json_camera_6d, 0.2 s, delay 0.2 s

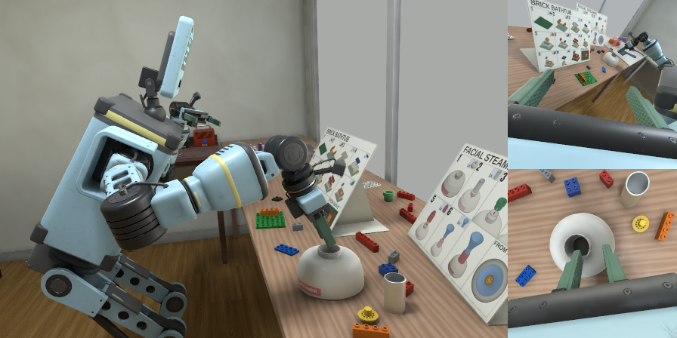R 155 144 822, 45 85 29, 18 24 -96, 31. L -190 -192 1558, 66 34 -67, -70 -3 -71, 110. Base. Camera 478, -7 -97 -24
{"right": {"position": [0.155, 0.144, 0.822], "rotation": [0.877, -0.478, 0.046, 0.178, 0.235, -0.956], "gripper": 0.031}, "left": {"position": [-0.190, -0.192, 1.558], "rotation": [0.261, -0.939, -0.222, -0.704, -0.028, -0.709], "gripper": 0.110}, "base": [0.000, 0.000, 0.000]}

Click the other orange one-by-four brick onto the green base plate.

{"right": {"position": [0.184, 0.196, 0.739], "rotation": [0.888, -0.418, -0.191, -0.095, 0.241, -0.966], "gripper": 0.031}, "left": {"position": [-0.190, -0.192, 1.558], "rotation": [0.262, -0.939, -0.222, -0.704, -0.028, -0.709], "gripper": 0.110}, "base": [0.000, 0.000, 0.000]}
